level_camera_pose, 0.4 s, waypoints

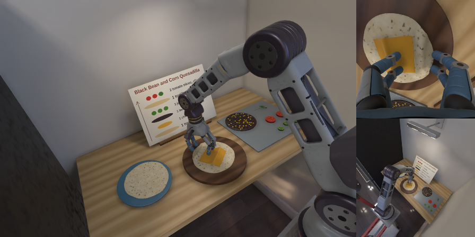R 19 651 686, 10 99 -6, -84 12 53, 64, tips 19 -38 147, 18 42 147, -18 43 148, -18 -38 147. Camera 698, -8 57 82, 99 14 0
R505663421510599494416512553064t500500500i500500500m500500500r500500500

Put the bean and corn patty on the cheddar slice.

R516652429507600495421509561060i500496499m500496499
